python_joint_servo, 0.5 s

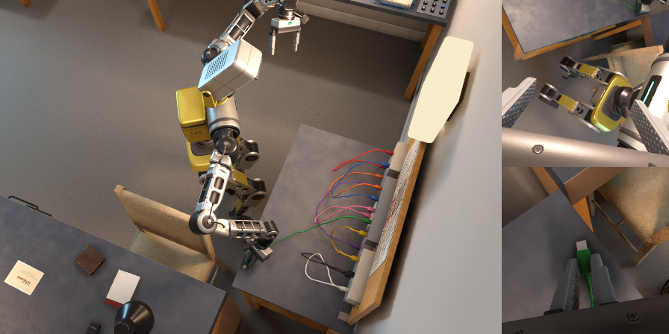R joints 88 118 -127 114 54 -87 153, 52 -579 17, -50 -34 -80, -56 83 0, 14. L joints 106 43 -55 94 136 -107 14, 337 130 464, -20 -53 -82, -84 -34 43, 110. Torso joints 388. Base. Camera 133 -1011 1823, 0 43 -90, 98 -15 -8
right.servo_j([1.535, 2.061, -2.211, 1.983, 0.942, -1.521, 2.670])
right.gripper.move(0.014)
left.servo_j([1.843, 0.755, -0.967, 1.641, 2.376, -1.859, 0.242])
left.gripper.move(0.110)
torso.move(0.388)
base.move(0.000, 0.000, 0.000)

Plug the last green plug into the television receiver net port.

right.servo_j([1.517, 2.048, -2.009, 2.044, 1.008, -1.651, 2.470])
right.gripper.move(0.000)
left.servo_j([1.849, 0.751, -0.966, 1.633, 2.378, -1.864, 0.244])
torso.move(0.386)
